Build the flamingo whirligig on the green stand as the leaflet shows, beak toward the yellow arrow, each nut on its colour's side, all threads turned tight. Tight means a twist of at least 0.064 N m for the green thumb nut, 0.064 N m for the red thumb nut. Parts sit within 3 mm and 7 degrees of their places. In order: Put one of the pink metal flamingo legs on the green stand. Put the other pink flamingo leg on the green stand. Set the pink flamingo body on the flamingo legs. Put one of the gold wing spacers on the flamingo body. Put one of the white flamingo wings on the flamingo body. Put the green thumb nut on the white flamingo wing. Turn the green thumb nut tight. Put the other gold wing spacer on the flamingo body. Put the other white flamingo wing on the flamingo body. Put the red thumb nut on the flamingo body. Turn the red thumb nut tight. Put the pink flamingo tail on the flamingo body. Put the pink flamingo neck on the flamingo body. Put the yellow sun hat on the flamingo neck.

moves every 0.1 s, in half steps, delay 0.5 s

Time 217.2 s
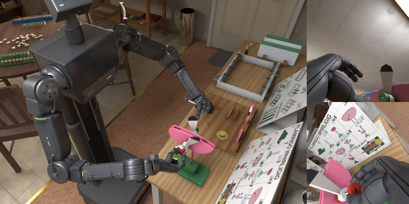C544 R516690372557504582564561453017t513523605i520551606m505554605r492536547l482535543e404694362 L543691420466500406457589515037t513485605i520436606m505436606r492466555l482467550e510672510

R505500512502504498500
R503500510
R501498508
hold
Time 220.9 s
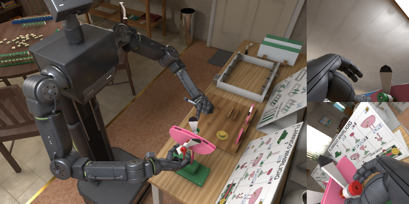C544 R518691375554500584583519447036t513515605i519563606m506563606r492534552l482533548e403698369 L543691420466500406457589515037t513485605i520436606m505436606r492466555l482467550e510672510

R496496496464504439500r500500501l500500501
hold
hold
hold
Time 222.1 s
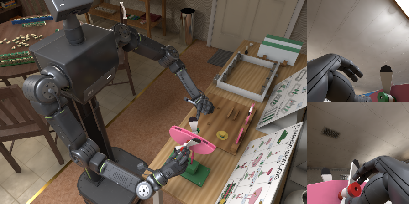C544 R518691374556500583555425463028t513519605i520559606m506559606r492534555l482533550e418698380 L543691420466500406457589515037t513485605i520436606m505436606r492466555l482467550e510672510

Rt500509498i499497499m499495498r500500499
Rt501515496i499496498m499493497r500500497l500500498
Rm500494498l501500498
Rt501513497i499495499
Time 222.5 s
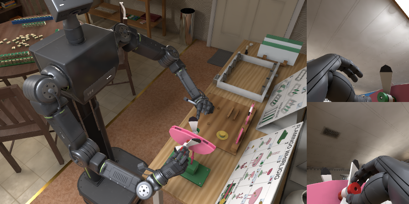C544 R518691374556500583555425463020t513522605i520553606m506555606r492534555l482533550e418698380 L543691420466500406457589515037t513485605i520436606m505436606r492466555l482467550e510672510

Rt500512497i499495498r500500498l501500498
Ri499494498r500500498
Rr500500498l500500498
R498500500507500511500
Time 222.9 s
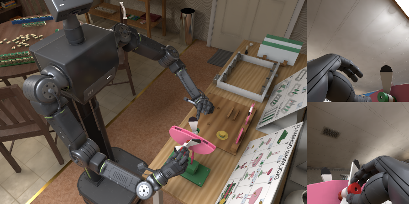C544 R518691374556500583555425463017t513524604i520553605m505554606r492534553l482533548e418698380 L543691420466500406457589515037t513485605i520436606m505436606r492466555l482467550e510672510

R498498498529500542500r500500498l500500498e453510483
R498498498551500578500e415506446
R498498500569500601500
R498498502573500607500t501513496m500492496r499501498l500501499e408448347
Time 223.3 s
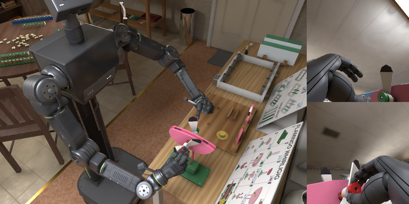C544 R518691374556500583555425463017t513524605i520553605m505554606r492534551l483533546e418698380 L543691420466500406457589515037t513485605i520436606m505436606r492466555l482467550e510672510

R498498502568502597500t502515496i499493498m499491496
R498500502558502584500t502516495l500501499
R496502502553502576500r500501499l500501499
R494502500549502571500
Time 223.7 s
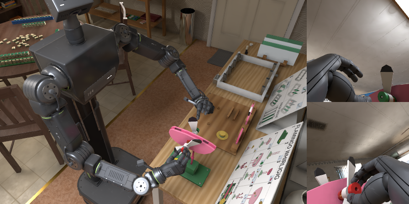C544 R518691374555501583575456451017t512524604i520552605m505554606r492534549l482533545e408699374 L543691421466500406457589515037t513485605i520436606m505436606r492466555l482467550e510672510

R492504495547502571500m500492497r500501499
R493506491547502573500
R495506492553500584500
R496504494562500596500
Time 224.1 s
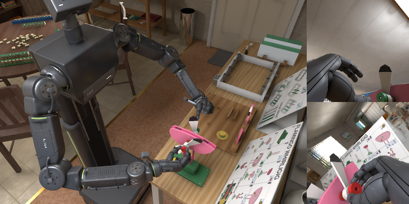C544 R519690375555500584583510446017t512524604i520552605m505554605r491535548l482534544e401688353 L543691420466500406457589515037t513485605i520436606m505436606r492466555l482467550e510672510

R498502496554500586500
R498498498534500558500
R500498500
hold
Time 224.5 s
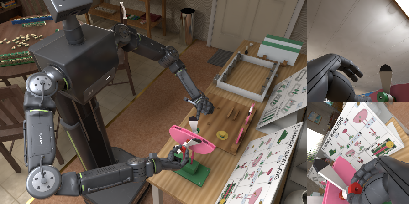C544 R518691374556498583567560456017t513524604i520552605m505554605r492536547l482535543e411652327 L543691420466500406457589515037t513485605i520436606m505436606r492466555l482467550e510672510

Rt501511497i499496499m500494498r500501500
hold
Ri499495499
hold
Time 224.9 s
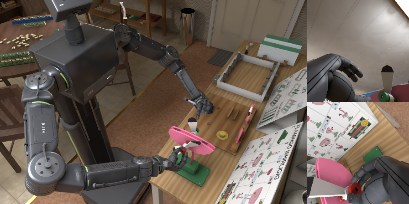C544 R518691373557499582539588474017t512524604i520552605m505554605r492536547l482535543e419638326 L543691420466500406457589515037t513485605i520436606m505436606r492466555l482467550e510672510

hold
R498500504
hold
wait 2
Rt501509498i499497499m500495499
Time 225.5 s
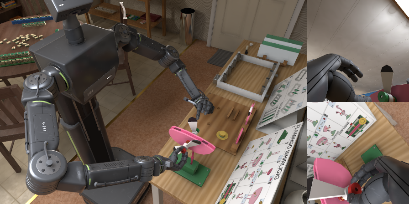C544 R518691374556500583538589474017t512523604i520552605m505554606r492536547l482535543e419638326 L543691420466500406457589515037t513485605i520436606m505436606r492466555l482467550e510672510

R500500502t500503500i500499500m500499500
Rt500499500i500501500m500501500
R500500502496500494500t500499500i500502500m500502500
R498500502476500464500t500499500i500503500m500503500
R498498504454500433500t500499500i500503500m500503500
R496498504445500418500t500495500i500508500m500506500r500500501l500500501
R496496504447500420500t500493499i500508500m500506499r500498503
R498494502453500427500t500495499r500498506l500498504
R498494502455502431500t500499500r500499503l500499503e424688587
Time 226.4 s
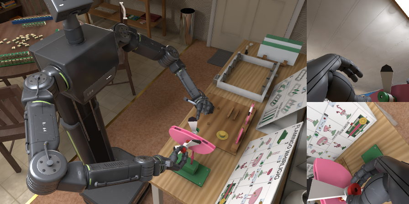C544 R518692374556500583542586472022t512520605i520554605m505556606r492536547l482535543e419639326 L543691420466500406457589515037t513485605i520436606m505436606r492466555l482467550e510672510

R496498496456504433500t500501500r500500502l501498503e429704630
R495500492456506433500r500500502l501499502
R493502487455506429500t500501500l501499502
R491504487446506416500
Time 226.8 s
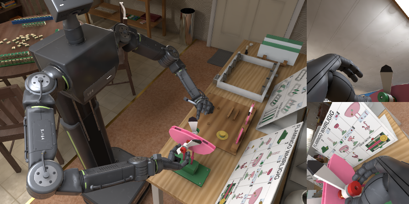C544 R519691375554500584573550453035t512514604i520562606m505562605r492535550l482534545e410656329 L543691420466500406457589515037t513485605i520436606m505436606r492466555l482467550e510672510

R489506489436504402500r500500502l500500501e549600696
R488506493429504389500l500500501e584556658
R490504497429504387500e603516601
R494500502448504410500e587496554
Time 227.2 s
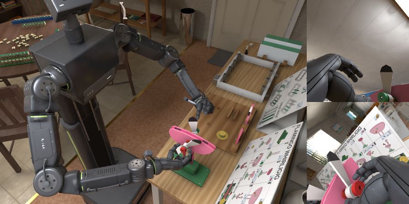C544 R519690376554500584584508446035t513515604i520563606m505563605r492534553l482532548e401686350 L543691420466500406457589515037t513485605i520436606m505436606r492466555l482467550e510672510

R496498502470504446500
hold
hold
hold
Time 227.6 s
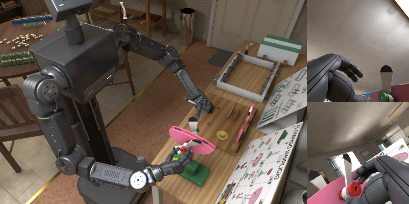C544 R518691374555502584571446455035t513516605i520563606m505563605r492534555l482532549e411699376 L543691420466500406457589515037t513485605i520436606m505436606r492466555l482467550e510672510

hold
Rt500505500i500494500m500496500
R500498500
Rt500505500i500494500m500496500
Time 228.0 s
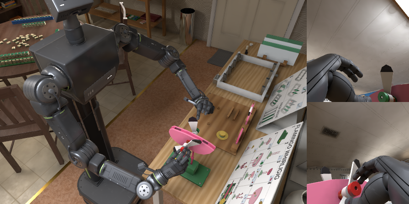C544 R518691374556500583555425462035t513516605i520563606m505563605r492534555l482532549e417698379 L543691420466500406457589515037t513485605i520436606m505436606r492466555l482467550e510672510

Rt500504500i500494500m500496500
Rt500504500i500494500m500496500
R496498500504500504500t500504500i500494500m500496500
R498498500524500536500t500499500i499499500m500496501
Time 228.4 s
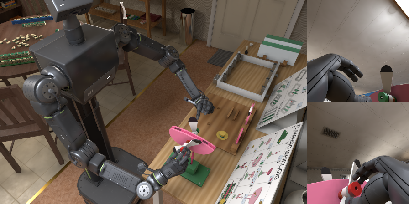C544 R518691374556500583555425462028t513519605i520558606m505560605r492534555l482532549e417698379 L543691420466500406457589515037t513485605i520436606m505436606r492466555l482467550e510672510

R498498498547498571500m500496500
R498498498566500599500i499500499m500495500e405496429
R496496500573500607500m500494499
R496496502570502599500m500497500
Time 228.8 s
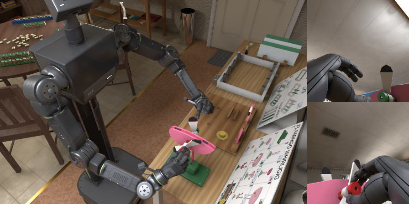C544 R518691374556499583555426462021t513522605i521554606m505556605r492534555l482532549e417698379 L543691420466500406457589515037t513485605i520436606m505436606r492466555l482467550e510672510

R496498502562502588500t501509498i500496499m500499499l500501500e465380301
R496498502557502580500t502515497i499493499m499497498r500500498l500501499
R494500498549502571500t503519495i499491498m499494497l501500498
R491502491544504567500t504517496i499492498r500500498l501500498
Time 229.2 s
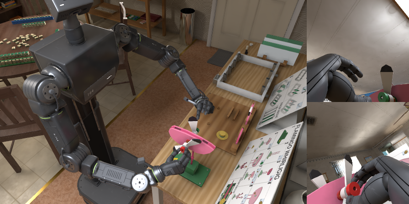C544 R519691374555501584580470448021t512519605i520554605m506551606r492534555l482532549e405698370 L543691421466500406457589515037t513485605i520436606m505436606r492466555l482467550e510672510

R491504489540504563500i499492497m500493497r500500498l501500498
R493504487540502565500t505515496m500492497r500500498l500500498
R495502490549500577500r500500498l500500498
R496502494558498590500e555398486
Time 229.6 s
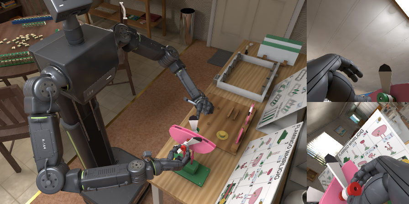C544 R519690376554499584581526448018t510522604i520552606m505552605r492534554l482533549e403676339 L543691420466500406457589515037t513485605i520436606m505436606r492466555l482467550e510672510

R496498498549498575500m500493497r500500498l500500498
R498498500529500548500
hold
Rt502515496i498491497r500501498l500501499
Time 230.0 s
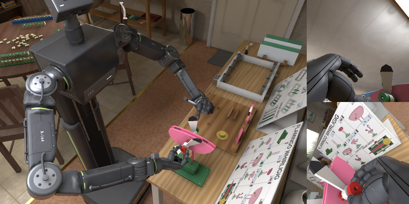C544 R519691375556498583567559455017t511522604i520552605m505551605r492534552l483533546e411654328 L543691421466500406457589515037t513485605i520436606m505436606r492466555l482467550e510672510

hold
hold
R500498498t501508498i499495498m500496498
R502496496t500501500i500499500m500499500r500499501l500499500
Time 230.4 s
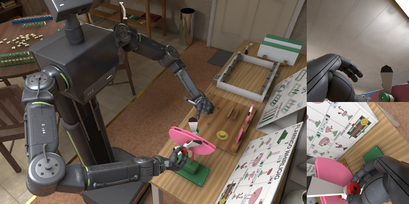C544 R518691374557499582539588474017t513522604i520553605m505551605r492534550l482533544e418640326 L543691420466500406457589515037t513485605i520436606m505436606r492466555l482467550e510671510

Rt500499500i500501500m500501500
R500496498496500494500t500498500i500501500m500501500
R498498500476500464500t500498500i500502500m500502500
R496498502454500433500t500497500i500502500m500502500
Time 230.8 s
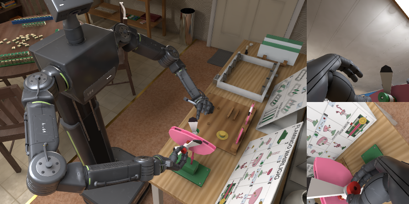C544 R518691374556500583538589474017t513522604i520553605m505551605r492535548l482534544e419639326 L543691420466500406457589515037t513485605i520436606m505436606r492466555l482467550e510671510

R496498504445500418500t500493500i500509500m500510500r500500502l500500502
R496496506447500420500t500496500i500507500
R496494506453500429500m500507500r500501504l500501504
R498496504456500433500r500500503l501500504e426692591
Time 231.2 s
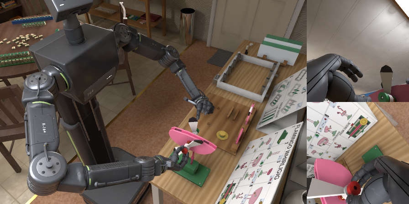C544 R519691373556500583542586472022t512520605i520555606m505554606r492534549l482533544e418640326 L543691420466500406457589515037t513485605i520436606m505436606r492466555l482467550e510671510

R496498500454502433500r499500503
R492502493455504429500
R489504489451506425500r500500502l500500501
R489506487444506412500l500500501
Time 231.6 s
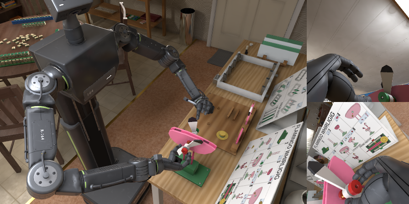C544 R519691374555500583570555454035t512516605i520562606m505562606r492534551l482533545e413651327 L543691420466500406457589515037t513485605i520436606m505436606r492466555l482467550e510671510

R489506491435506397500
R490506497428504385500
R490504501430504385500e606508589
R494500504450502412500
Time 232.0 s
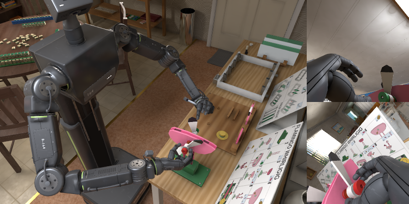C544 R520690375554501584584507446035t512516605i520563606m505563606r491534554l482533549e402688351 L543691420466500406457589515037t513485605i520436606m505436606r492466555l482467550e510672510

R494496502471502448500
hold
hold
hold
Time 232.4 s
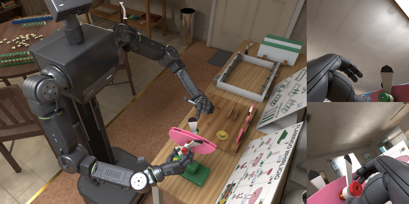C544 R518691374555502583569442456035t512516605i520563606m505563606r492534555l482533550e413699377 L543691420466500406457589515037t513485605i520436606m505436606r492466555l482467550e510672510

hold
R502500498t500506500i500493500m500494500
R504500494
Ri500493500m500494500
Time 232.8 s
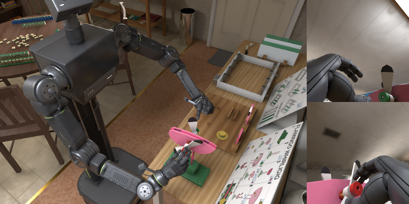C544 R518691374556500583553424464035t512516605i520563606m505563606r492534555l482533550e418697379 L543691420466500406457589515037t513485605i520436606m505436606r492466555l482467550e510672510

Rt500505500i500493500m500494500
Rt500505500i500493500m500494500
R498498500504500506500i500493500m500494500
R498498500524500536500t500504499i500496499m500498499
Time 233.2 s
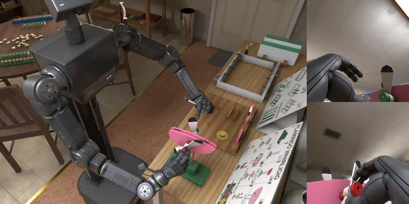C544 R519691374556500583553423464027t512520605i520558606m505559606r492534555l482533550e419697379 L543691420466500406457589515037t513485605i520436606m505436606r492466555l482467550e510672510

R498500500547500571500t501510497i499495497m500496497r500500498l500500499e425514477
R498500502568500599500t502516495i498493497m500494496l500500498e398502431
R496496504575500609500t502516495m500493497r500500497l501500498
R494496504571502601500t502516495i498491497m500492497l501500498e424424324
